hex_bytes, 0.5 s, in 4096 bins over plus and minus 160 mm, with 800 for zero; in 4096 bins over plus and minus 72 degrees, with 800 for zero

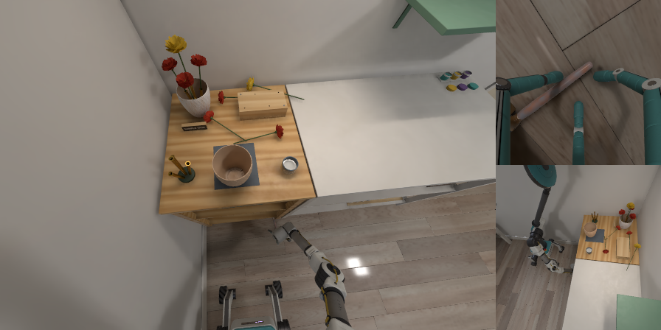R 216 1419 45, 7 100 4, -82 7 -56, 50, tips 0 -32 200, 27 16 199, -27 16 199. Base. Camera 1432, 0 91 42, 100 0 0

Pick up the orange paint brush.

7697E17F6800800800B68800800800800800800800800800800800800
